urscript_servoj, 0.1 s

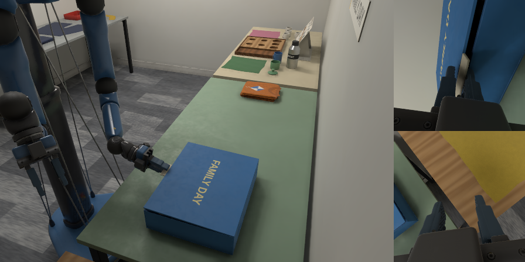R joints 40 5 136 8 -104 -8, 431 -469 351, 55 -29 -79, -46 -89 0, 46. L joints -51 5 67 -84 -49 10, 525 -60 110, 96 2 -27, -27 -1 -96, 15. Torso joints 776. Base. Camera 981 -843 881, -31 77 -55, 93 37 -1
servoj([0.6940, 0.0897, 2.3757, 0.1364, -1.8067, -0.1363]) # right
rq_move(131) # right
servoj([-0.8816, 0.0925, 1.1718, -1.4663, -0.8602, 0.1732]) # left
rq_move(215) # left
set_torso([0.776])
set_base([0.000, 0.000, 0.0000])

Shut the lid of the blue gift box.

servoj([-0.8867, 0.1095, 1.1048, -1.5313, -0.8657, 0.2519]) # left
